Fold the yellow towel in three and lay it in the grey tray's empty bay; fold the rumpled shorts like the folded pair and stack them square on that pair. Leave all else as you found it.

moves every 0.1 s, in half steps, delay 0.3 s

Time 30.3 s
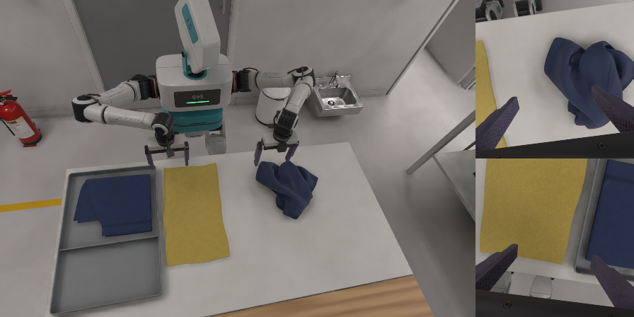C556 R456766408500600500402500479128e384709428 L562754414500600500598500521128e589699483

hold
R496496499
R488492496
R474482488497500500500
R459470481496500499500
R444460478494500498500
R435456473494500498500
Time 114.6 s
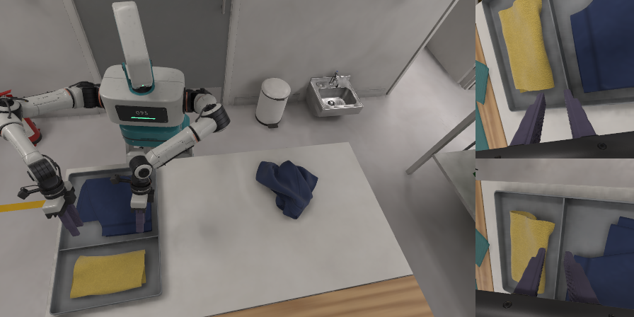C556 R385773332521590462488541591026e322711415 L436773339491590458489541590026e499698415

R521552416492492494500 L488552423491498508500
R520548425 L492548431
R517540438 L495540441
R516528457 L498528456
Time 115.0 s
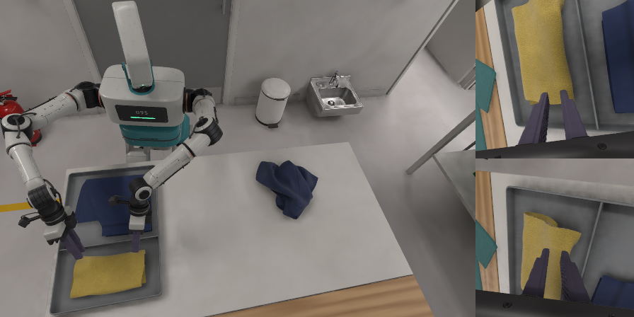C556 R389784314527587460484545588020e332722405 L433784322486587452483545588020e493709407

R511516473 L501518473
R505506486 L498508489
hold
L500500500
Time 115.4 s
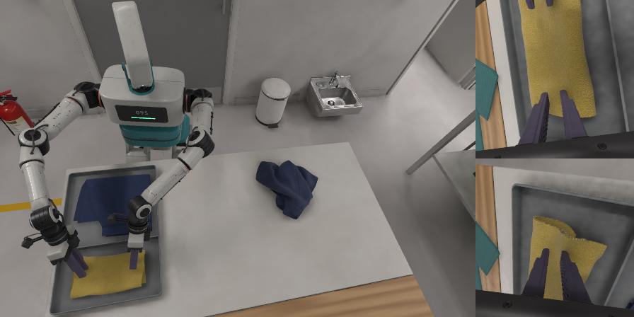C556 R392791304528587460484546587020e343729400 L433791312486586452483546587020e487719404

hold
hold
R500502500
R500504500 L500504497
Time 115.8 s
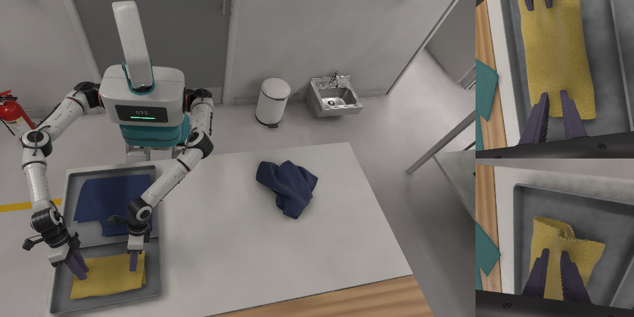C556 R392791303528587459484546587020e343729400 L433792312486586451483546587020e487719403

R498510499 L500508497498500499500
R500512497497500500500 L500512497
R501512496 L501512496
R500512493 L503510492
R502510491 L502508491
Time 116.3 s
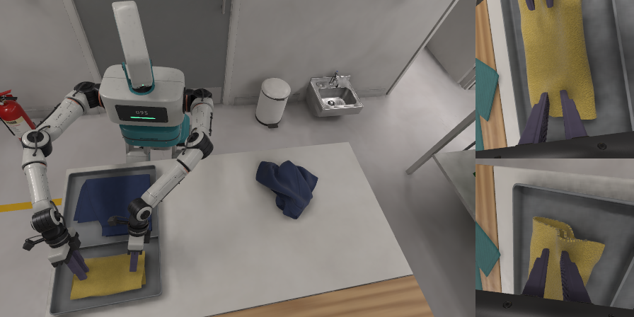C556 R392793303528587459484547587020e343730400 L433793311486586451483547587020e487720403

R502506491 L503504490
R501504488500498500500 L504502488
R504504485 L504502485
R504504485500500500500 L501502486
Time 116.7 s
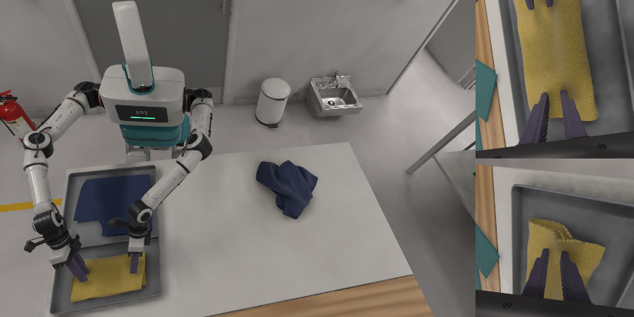C556 R392794302528586458484548586020e345731399 L433794310486586451483547587020e486722403

R503504487 L503500487
R503502490 L503500490
R503502492
L500500497
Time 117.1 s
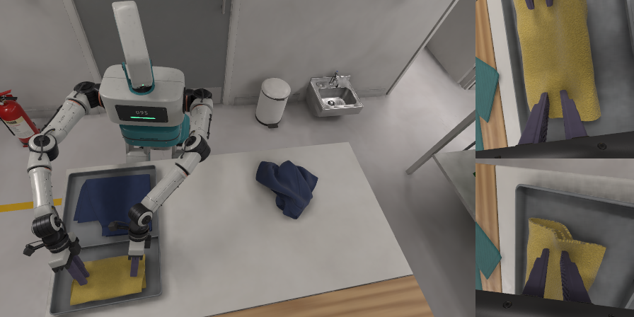C556 R393794299528586458483548586020e350733398 L434794307486586451483547587020e484724402

L500500497
hold
hold
R500494500 L500494500
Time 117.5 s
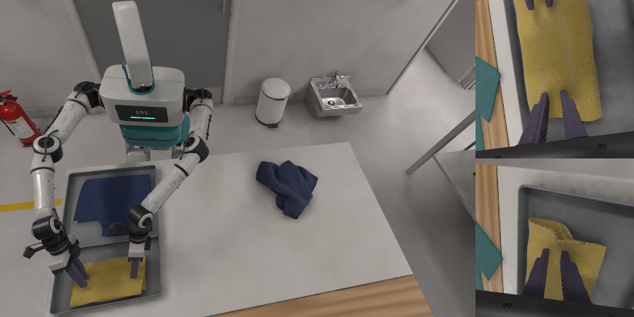C556 R393794298528586458483547586020e352734398 L434794306486586451483547587020e483725402

R500486500500500500503 L500484500499500502503
R499474502 L499472504
R498462506501500498512 L498464509500500500512
R496456515 L498458516
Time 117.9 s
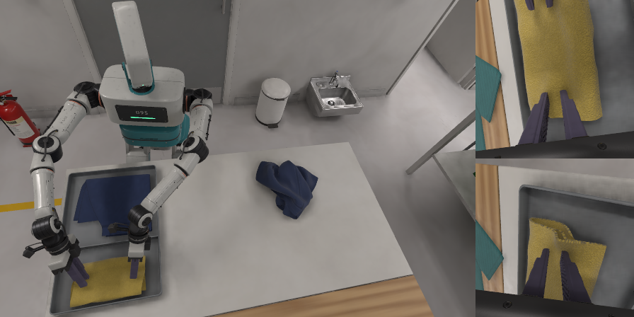C556 R393793298528586458483547586020e351733398 L434793306486586450483547586020e484724402

R493454522500500500510 L499454524500500500522
R490456533 L502456534
R488458542500500500509 L501458541500500500531
R486464552e440460530 L502464550e530448523
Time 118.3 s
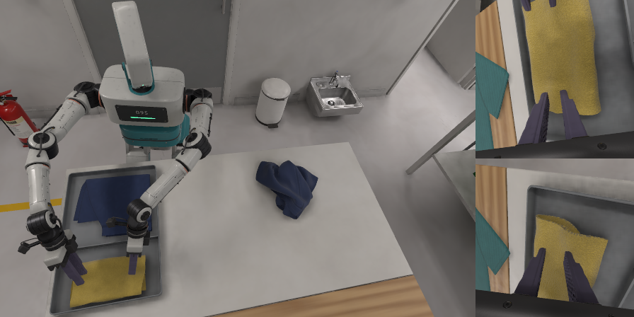C556 R393784301529586458483547587042e347727399 L434784309486585450483547586020e487717404

R482468559500500500507 L502468557500500500508e532446527
R483474562 L504474558e531454526
R484482558 L504482554e527464523
R489492544 L504490541e519476517
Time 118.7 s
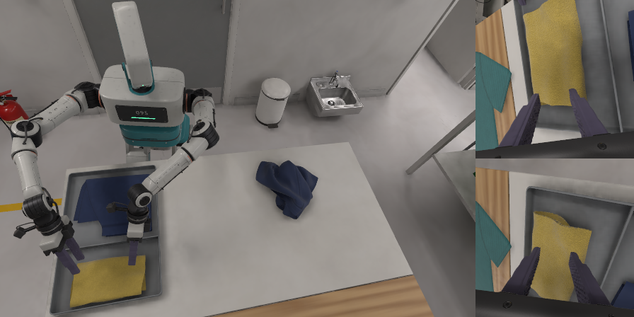C556 R389776312528586458484548586058e333719406 L434776320486585450483548586058e494706409

R494494528503498500500 L501494526e513486510
R497498513 L500498513e505494504
R500500503503500500503 L500502503503500500503e500500500
R500502500 L500502500e498502499
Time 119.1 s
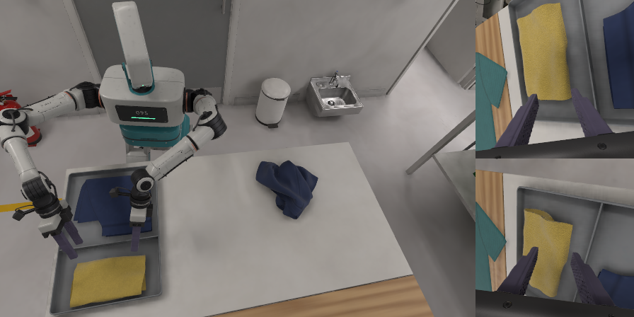C556 R387773321528586458483548586058e324715411 L435773329486585449483548586058e498700413

R500500500500500500500
hold
hold
hold
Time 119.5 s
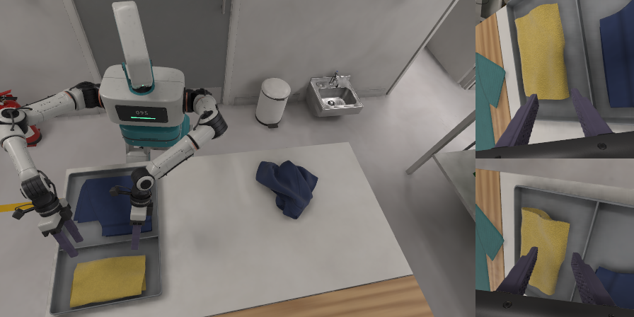C556 R387773322529586459483547587061e324715411 L435773330486586450483547587061e498700413

R498496509 L502496507
R497490520502502501500 L506490515502502497500
R495482539505506504500 L513480530505502494500
R494474558506508505500 L518474546508502493500
R491466574508508506500 L522466557509502492500
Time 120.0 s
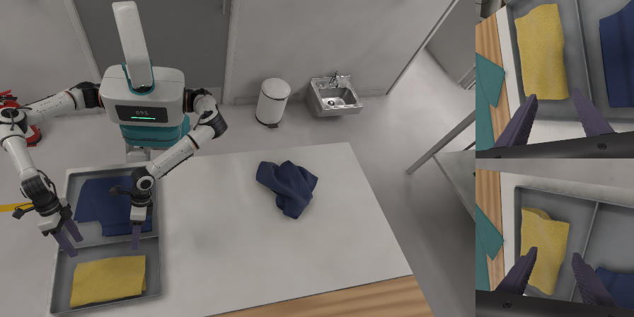C556 R386773323528586459484547587061e323714413 L435773330486586451483547587061e499699414

R490462583510510507500 L524462564510504490500
R489462587510510507500 L526462565511504488500
R489462587510510507500 L527462566513504490500
R489462587510510507500e485466536 L525462567513502490500e516470532
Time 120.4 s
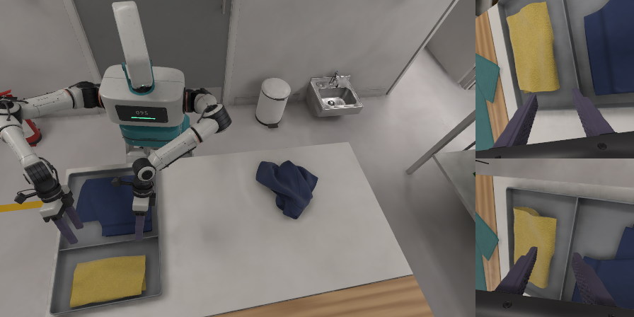C556 R385766336523589461487542590061e318708419 L439766341490589456488543589061e504693419

R490462586511510506500e488466536 L526464565510502490500e512470534
R491466578511510506500 L524466558510502490500
R492470567508508506500 L520470550509502492500
R495478546506504505500 L513480535508502493500
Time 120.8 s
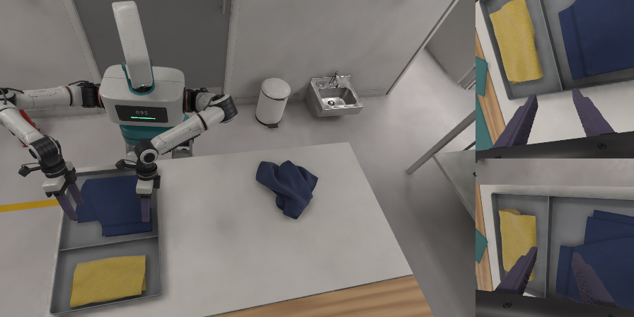C556 R382758355515592465492537593061e314702427 L445758355496593463493536593061e508687426

R497488530506502502500 L509488522
R497496513 L504496508
hold
R500500500500500500500
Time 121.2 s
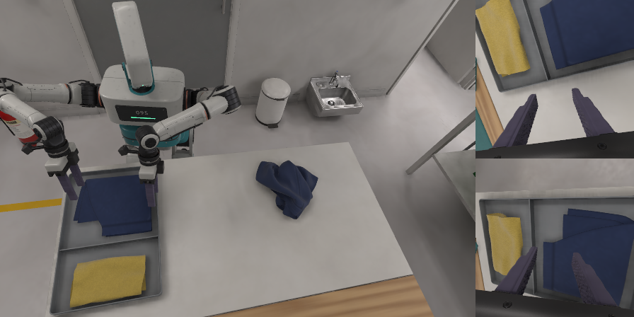C556 R380752368510594469496532595061e312699431 L448752365500595468497532595061e510684430

hold
L500500500
B500500503
B499500509
B499500516
